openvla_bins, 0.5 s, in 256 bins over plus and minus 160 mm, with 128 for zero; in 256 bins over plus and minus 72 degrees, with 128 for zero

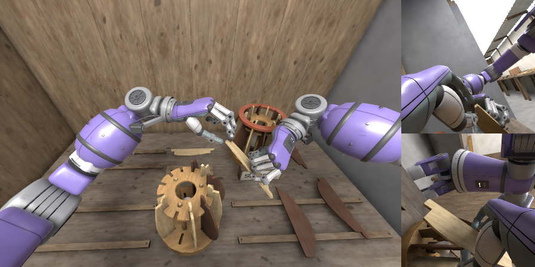R 127 97 409, -74 47 47, -21 50 -84, 25, tips 17 20 106, 16 74 107, 6 45 63, -10 42 56. L 57 7 368, 71 67 21, -67 55 50, 20, tips 15 -29 124, 23 -64 125, 6 -65 125, -10 -40 66. Base. Camera 558, 0 -77 -64

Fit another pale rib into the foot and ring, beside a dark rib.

128 128 128 128 128 128 25 128 128 128 128 128 128 128 128 128 128 128 128 143 144 134 128 129 129 22 128 123 127 128 133 128 128 134 128 128 128 128 128 128 128
